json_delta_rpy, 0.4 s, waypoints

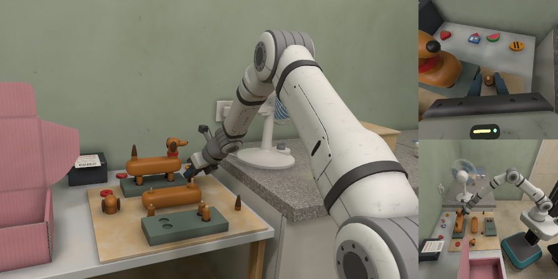R 755 -311 39, 71 0 -71, 0 -100 0, 28. Camera -6 389 445, 67 -69 -26, -70 -71 5

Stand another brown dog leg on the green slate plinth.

{"arm": {"position": {"x": -0.2, "y": -0.9, "z": -1.6}, "grip": 0.00}}
